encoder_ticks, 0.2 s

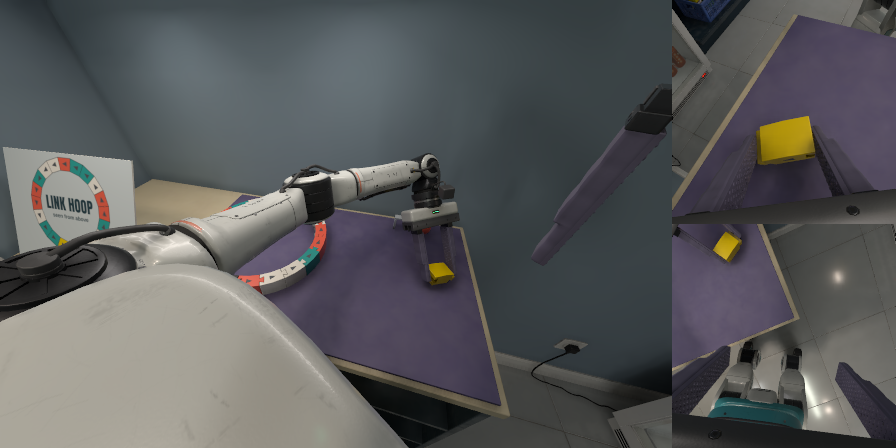R joints 135 18 -98 90 -47 97 -108, 371 -42 336, 0 0 -100, 0 -100 0, 128. L joints 74 23 -71 41 -72 94 -99, 556 133 37, -27 -55 -79, -90 44 0, 64. Torso joints 389. Base. Head 46 40. Camera 129 61 488, 53 55 -64, 72 -70 0
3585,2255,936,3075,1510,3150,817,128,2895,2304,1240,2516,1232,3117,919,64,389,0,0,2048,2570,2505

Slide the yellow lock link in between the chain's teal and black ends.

3585,2255,936,3075,1510,3150,817,128,2914,2333,1228,2583,1211,3116,956,48,389,0,0,2048,2570,2505
